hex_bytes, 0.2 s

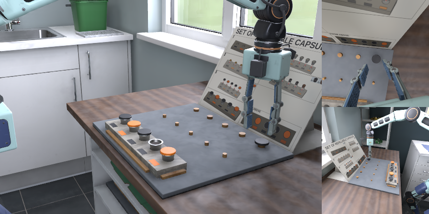R 247 344 838, -1 100 0, 76 0 -65, 52. Camera 424, 0 34 94, 100 0 0

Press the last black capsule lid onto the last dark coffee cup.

8428288BB8008008009EA
